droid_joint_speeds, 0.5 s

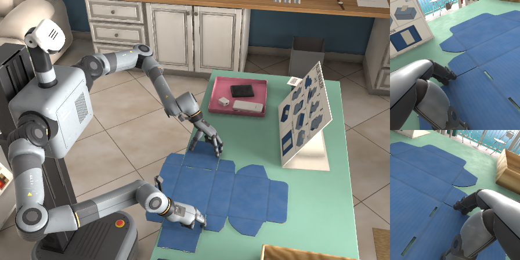R joints 35 66 -47 110 55 -49 54, 604 -192 803, -7 30 -95, 99 9 -5, 96, tips 17 -11 122, 29 104 124, 6 107 124, -13 40 67. L joints 42 72 -60 116 49 -45 71, 586 177 803, -5 -33 -94, -100 1 5, 96, tips 17 11 122, 29 -104 124, 6 -105 124, -13 -40 67. Torso joints 556. Base. Camera 880 -1078 1985, -20 74 -64, 97 24 -2

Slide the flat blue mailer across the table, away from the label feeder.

[-0.09, 0.05, -0.03, 0.22, -0.18, -0.02, 0.22, 0.00, 0.000, 0.000, 0.000, 0.000, 0.000, 0.000, 0.000, -0.005, 0.001, 0.000, 0.000, 0.000, -0.10, 0.23, -0.02, 0.19, -0.05, 0.11, 0.08, 0.00, 0.000, 0.000, 0.000, 0.000, 0.000, 0.000, 0.000, 0.000, 0.000, 0.000, 0.000, 0.000, 0.002, 0.000, 0.000, 0.000]
